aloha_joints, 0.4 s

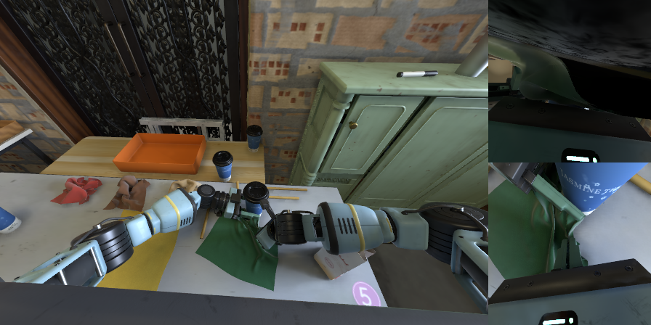R joints 83 31 -104 112 36 -59 51, 409 -48 24, 32 28 -91, 71 -70 3, 3. L joints 63 20 -71 60 138 -50 77, 493 -28 39, -4 -96 -26, 100 -4 -1, 60. Torso joints 460. Base. Head 3 45. Camera 161 5 629, 71 4 -71, 5 -100 0
[1.098, 0.343, -1.238, 1.053, 2.404, -0.869, 1.337, 0.54, 1.453, 0.542, -1.809, 1.961, 0.633, -1.032, 0.888, 0.02, 0.460, 0.000, 0.000, 0.000, 0.054, 0.786]

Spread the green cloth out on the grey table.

[1.102, 0.341, -1.232, 1.042, 2.401, -0.843, 1.340, 0.49, 1.446, 0.536, -1.818, 1.987, 0.657, -1.038, 0.882, 0.00, 0.459, 0.000, 0.000, 0.000, 0.054, 0.786]
